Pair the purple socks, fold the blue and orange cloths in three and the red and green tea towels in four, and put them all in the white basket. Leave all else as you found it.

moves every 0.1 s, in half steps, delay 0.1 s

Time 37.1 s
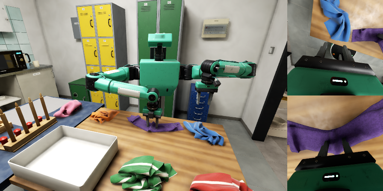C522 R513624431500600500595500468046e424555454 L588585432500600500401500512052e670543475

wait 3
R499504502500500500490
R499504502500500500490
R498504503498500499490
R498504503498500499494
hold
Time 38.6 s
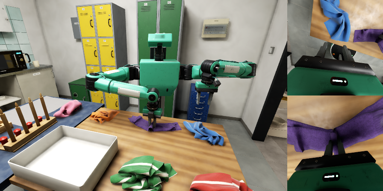C522 R513624431499600500595501468017e424555454 L588585432500600500401500512052e670543475

hold
hold
hold
R498504503501500498493
R498504503501500498493
R498504503500500500500
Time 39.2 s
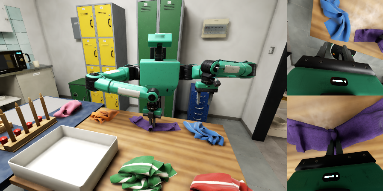C522 R513624431500600500595500468007e424555454 L588585432499600500401499512052e670543475

hold
hold
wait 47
R499490502
R499476502
R499456502
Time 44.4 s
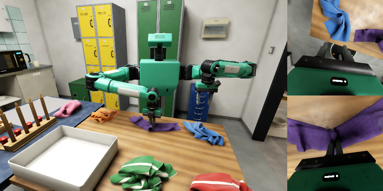C522 R513623431500600500595500468007e424555454 L588585432500600500401500512052e670543475

R499438504e497464505
R499426504
R499420502
R499420502
R499420502
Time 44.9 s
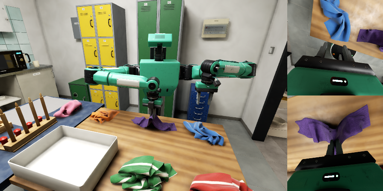C522 R513604431500600500595500468007e423544456 L588585432500600500401500512052e670543475

R499418502
R497418501e504458508
R494418498
R489420498
R486422495
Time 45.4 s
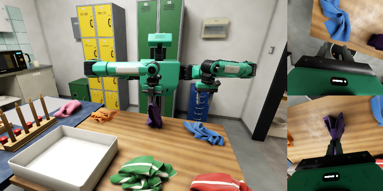C522 R512584431500600500595500468007e423536458 L588585432500600500401500512052e670543475

R481422492
R478424490
R475424487e497468515
R467428485e493470517
R459434482 L499498502
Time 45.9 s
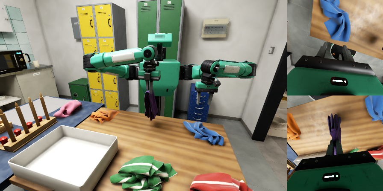C522 R507564428500600500595500468007e422528461 L588585432500600500401500512052e670543475

R448448476e481482521
R439460475500498500500e475474529
R430468474e471480531
R427472476497498501500e469492527
R425480478e470490530
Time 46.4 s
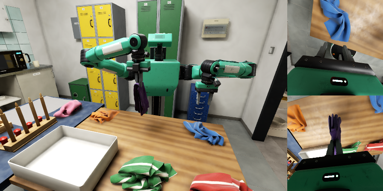C522 R491553421500600500595500469007e416521468 L588585432500600500401500512052e670543475

R425482478500498500500e472486530
R425484478e474498523
R424486477e475508519
R424492477499498502500e479496524
R424492477e482488526
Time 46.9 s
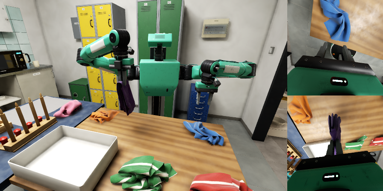C522 R471549414500600500596500470007e408520476 L587585432500600500401500512052e670543475

R424490479
R426492481
R433496481
R445498484500498500500
R459498489
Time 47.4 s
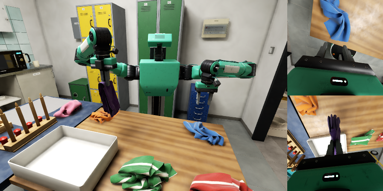C522 R451547408500600500596500472007e402521481 L587585432500600500401500512052e670543475

R472496495
R487498498
hold
hold
R501498503
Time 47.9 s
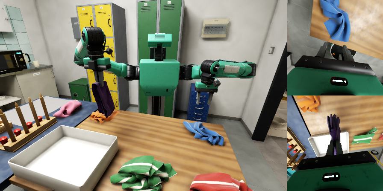C522 R447547406500600500596500472007e401522482 L587585432500600500401500512052e670543475

hold
hold
hold
hold
hold
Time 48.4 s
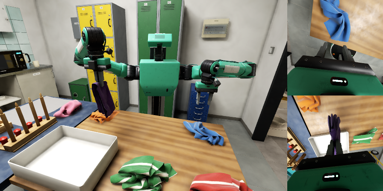C522 R447547406500600500596500472007e401522482 L587585432500600500401500512052e670543475

hold
hold
hold
hold
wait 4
R498498492500502500500
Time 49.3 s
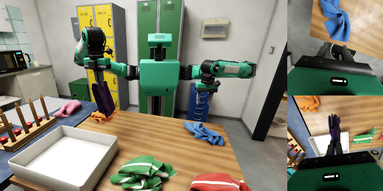C522 R447547406500600500596500472007e401522482 L587585432500600500401500512052e670543475

R498498479500504500500
R497500466500506500500e525492478
R496502456500510500500
R495502448500512500500
R494506442499512502500
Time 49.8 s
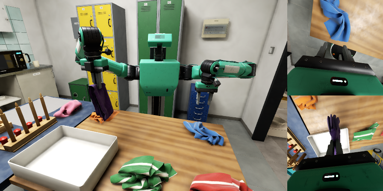C522 R446548396500600501594500465007e407521476 L587585432500600500401500512052e670543475

R493510439497514501500
R493514439498514499500
R492516441500516500500
R493520444499516502500
R493524447497514501500
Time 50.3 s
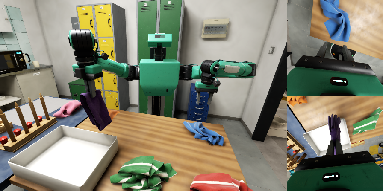C522 R444552381500600501589500454007e416522468 L587585432500600500401500512052e670543475

R492530448497512501500
R493536454500510500500
R496544461500508500500
R494550469499506502500
R491554477497506501500
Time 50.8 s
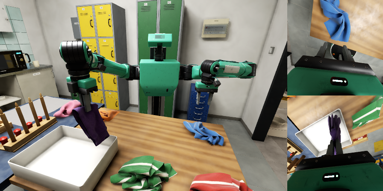C522 R443562368500600501584500446007e427527459 L587585432500600500401500512052e670543475

R487556491
R482556502500504500500
R476556510500502500500
R471552514e468520512
R465550519497500498500
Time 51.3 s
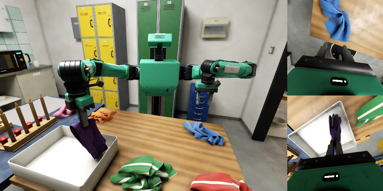C522 R438577367500600500583500444007e424534458 L587585432500600500401500512052e670543475

R464544521495500494500
R462542523494500491500
R461538524494500491500
R460536526494500491500
R459534528494500491500
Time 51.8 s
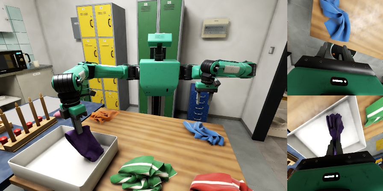C522 R428589372506600496583493444007e410540465 L587585432500600500401500512052e670543475

R458532529494500491500
R456532528494500491500
R456534528494500491500
R459534528494502491500
R459534528494502491500
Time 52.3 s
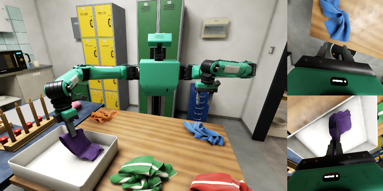C522 R416600380515598490581482444007e395548478 L587585432500600500401500512052e670543475

R459534528492500490500
R459534528492500487500
R459534528492500487500
R459532528492500490500
R462532527492500490500e478514531
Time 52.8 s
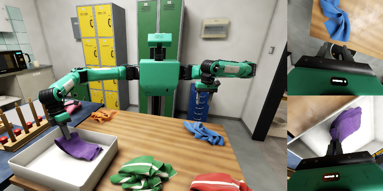C522 R406609386524596484579471446007e387553487 L587585432500600500401500512052e670543475

R467528523494500491500e483514527
R472522520494500491500e487514523
R477518516e491516516
R485510511498500496500e496508509
R493504507498500499500
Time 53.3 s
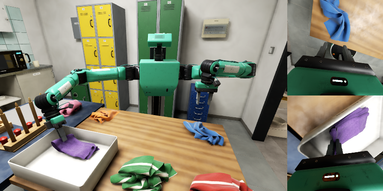C522 R398615391530593480577463448007e382557495 L587585432500600500401500512052e670543475

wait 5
R504496501
hold
hold
R505496503498500499529
hold
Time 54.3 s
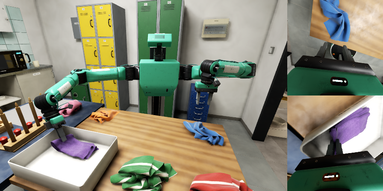C522 R397616391531593479577463448007e382557496 L587585432500600500401500512052e670543475

R502498501
hold
hold
hold
hold
R501494503 L501498503500500500482
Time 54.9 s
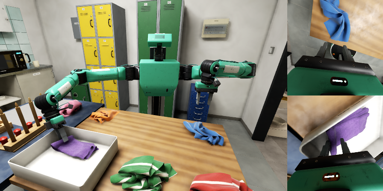C522 R397616391531593479577462448036e382558496 L587585432500600500401500512052e670543475

R498484503502500501500
R495470504
R494450505501500503500
R493436510502500504500 L503500502
R498424513504502505500 L504500501500502500500
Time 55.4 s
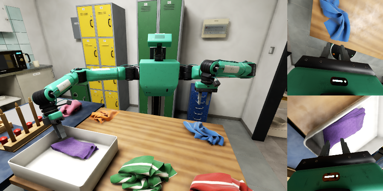C522 R396609392530593479577464447036e382556496 L587585432500600500401500512034e670543475

R505420518505504506500 L511504495500504500500
R520422524509506508500 L524512483501508503500
R536430529510508510500 L538522470499510504500
R549436531510508510500 L549532461499512504500
R554444535509508508500e503470502 L550538459501512503500e515518513
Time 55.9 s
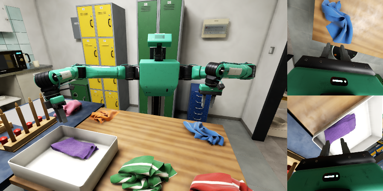C522 R400590397522596484576473441036e382549498 L593588427498600500402498518034e672545476

R559452538509508508500 L545540463501512503500
R561460545509508508500 L535540471501512503500
R561470552510510510500 L521544483501508503500
R559476555509514508500 L509544494
R557480559507516507500 L503542502
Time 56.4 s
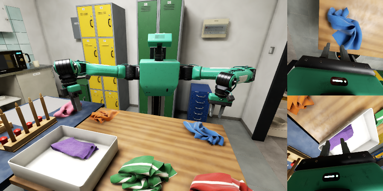C522 R416579408512599491573484433036e381543500 L601600419495600502404495527034e675551479

R555482565508516506500 L501542503
R553486568508514506500 L501542503
R550488568508514506500e498486513 L499542502
R549492570507514507500e499490509 L500538500
R549492570507512507500e499490509 L502538501
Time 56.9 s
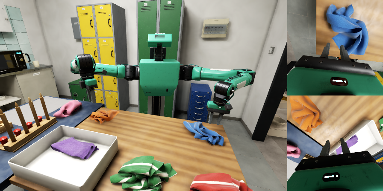C522 R430576425505600495563493422036e380541505 L602612419495600502404495527034e676556479

R542496563507510505500e498496506 L502534501
R534496553505510503500e499496504 L501528503
R523498540506508502500 L499518502
R516498530503504502500 L499512502
R509498516502502501500 L500506500
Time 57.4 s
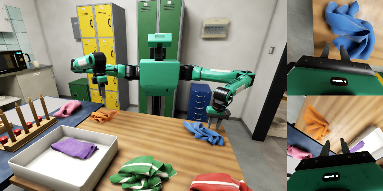C522 R438575439500600500556500417036e379540508 L602619419495600502404495527034e676559479

R504498508
hold
hold
L501498503
hold
hold
L503498502
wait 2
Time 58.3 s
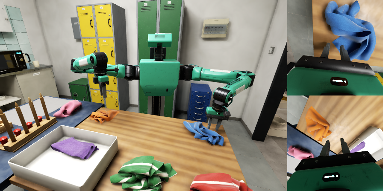C522 R439575440500600500555500417036e379540508 L602620419495600502404495527034e676559479

hold
L499504502
L499508502
L499514502
L499516502
L500516500
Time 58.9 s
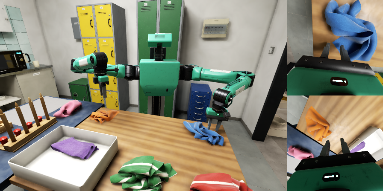C522 R439575440500600500555500417036e379540508 L602622419495600502404495527034e676560479

L500514500
L500512500e497500493
L499508502e498500496
L499504502e498500496
Le499502497
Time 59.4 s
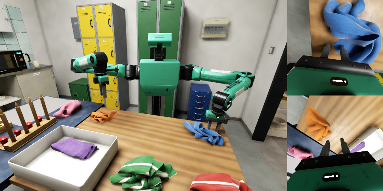C522 R439575440500600500556500417036e379539508 L602625419495600502404495527034e675560479

R500498500
hold
L499502502499502502488
hold
hold
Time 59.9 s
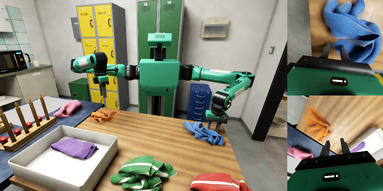C522 R439575440500600500555500417036e379540508 L602625419496600501404496527028e675560479

L499502502502500501497
hold
hold
L501502503499500502500
hold
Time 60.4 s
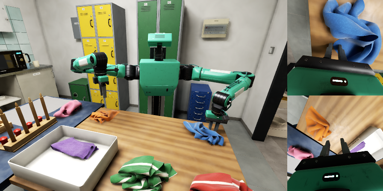C522 R439575440500600500555500417036e379540508 L602625419496600502404495527020e675560478

hold
L499502502500500500492
hold
hold
hold
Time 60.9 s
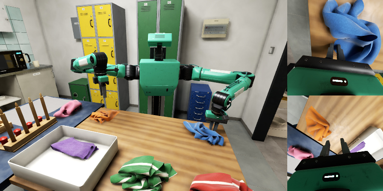C522 R439575440500600500555500417036e379540508 L601625419495600501404495527012e675560478

hold
hold
L501502503500500500494
L501502503500500500494
L502502501500500500495
hold
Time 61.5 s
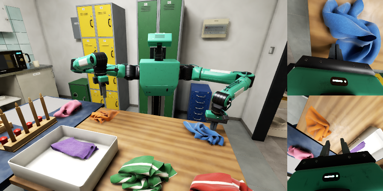C522 R439575440500600500555500417036e379540508 L601625419495600501404495527002e675560478

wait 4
R511500502498504496514 L502496504
R522500503497508491500 L502488504
R533500505496512488500 L502478501
R542502507494518484500 L500468500
R550504508494522481500 L501458503
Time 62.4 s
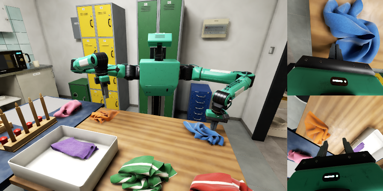C522 R443575440505600498551496414050e379540508 L601623419495600501404495527002e675560479

R556506507493522478500 L501452503
R557506505493522478500 L501450503499498502500
R557508505493522475500 L500448500497496501500
R559510506494520474500 L497444501490490500500e504474508
R557512505495518472500e498508506 L494438501484482501500
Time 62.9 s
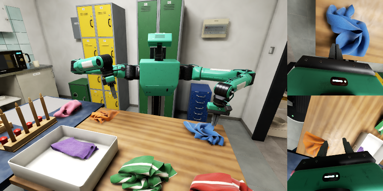C522 R459578442525596488528481406050e378543509 L601610419495600500403495525002e676554480

R557514505497518473500 L492432502482478502500
R557516505497518473500 L491430503482478502500
R557520505495516472500 L488428506480478501500
R555520504496516471500 L487428508480478501500
R557520505496516471500 L485426507482478502500
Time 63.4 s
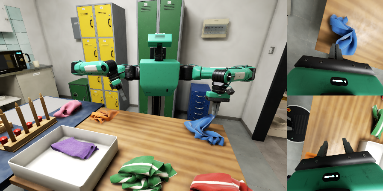C522 R473582443543588480509474404050e377546510 L599594419495598483400497509002e677550483

R557520505497516473500 L487426508482478502500e498468503
R558520504497516473500 L488426506481478504500
R561518503498516472500 L490426508479480505500
R563520504499514470500e505510482 L493428507480480508500
R564520505500510471500e507506476 L493426507479480512500
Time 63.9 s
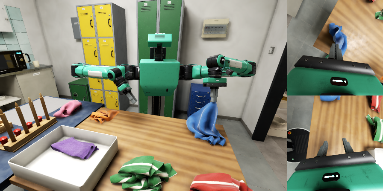C522 R488587443560574471488472405050e377550509 L596574421498594465401494489002e677542484

R565520504500510471500 L493426507478478514500
R565522504502510470500 L492426509478478514500
R565522504502510470500 L493426510478480514500
R565522504500510471500 L493426510478480514500e500476510
R569522506500510471500 L495424511478480514500e498470511
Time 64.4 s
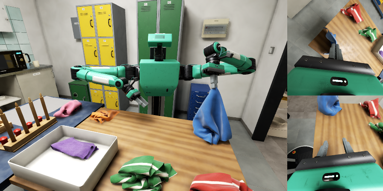C522 R506593444575557465472480406050e380553500 L594555422496585447406479473002e677537487

R567520505502510472500 L495426511478480514500
R560518505503508475500 L495434511482482512500
R549516502501508477500 L496446509486486510500
R536512501500506483500 L498458506487490508500
R523506501501504488500 L500472507491492506500
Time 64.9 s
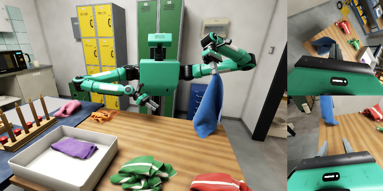C522 R522599445583539460461490409050e387572488 L593537424497574432415463463002e676531489

R513502502 L501484506
hold
L499498502
hold
hold
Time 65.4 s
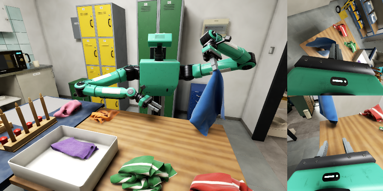C522 R526600445584535458458492409050e389578487 L593534425498571430417459462002e676530489

hold
hold
hold
hold
hold
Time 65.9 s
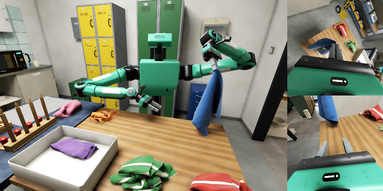C522 R526600445584535458458492409050e389578487 L593534425498571430417460462002e676530489

hold
hold
hold
hold
hold
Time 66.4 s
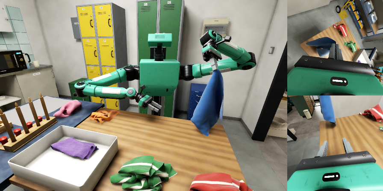C522 R525600445584535458458492409050e389578487 L593534425498571430417460462002e676530489

hold
hold
hold
hold
hold
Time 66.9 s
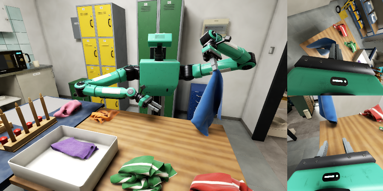C522 R525600445584535458458492409050e389578487 L593534425498571430417460462002e676530489

hold
hold
hold
hold
hold
